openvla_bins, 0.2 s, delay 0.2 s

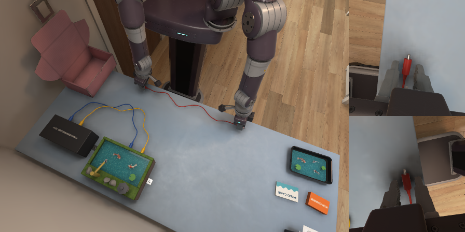R -163 -166 957, -14 28 95, 42 -85 31, 27. L 319 42 863, 23 50 83, -43 82 -38, 27. Base. Camera 827, 0 -42 -91

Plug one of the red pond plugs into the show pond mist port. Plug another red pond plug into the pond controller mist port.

128 129 129 128 128 128 75 128 128 129 128 128 128 75 128 128 128
